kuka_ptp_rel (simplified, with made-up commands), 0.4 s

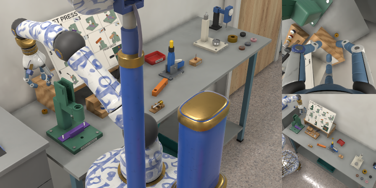R joints -10 43 -19 63 4 76 -19, 631 -35 192, -1 -15 -99, 97 25 -5, 43, tips 0 -30 146, 26 14 147, -25 15 147. Torso joints 502. Base. Camera -576 682 1033, 56 -61 -56, -75 -67 -2

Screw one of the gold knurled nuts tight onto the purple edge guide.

PTP_REL {A1 1.10, A2 11.74, A3 2.95, A4 -6.44, A5 -2.58, A6 -5.51, A7 -7.85}
